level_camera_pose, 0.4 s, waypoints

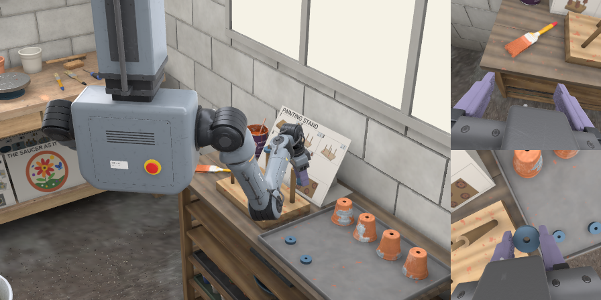R 276 1240 2024, 25 97 7, 30 -1 -95, 41. L -281 1280 2318, 64 65 41, 54 1 -84, 94. Base. Camera 2300, 0 48 88, 100 1 0
R569810756525597507530499405041 L430820830564565541554501416094 B500500500

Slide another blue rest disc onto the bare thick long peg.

R565799777522597513551500414031
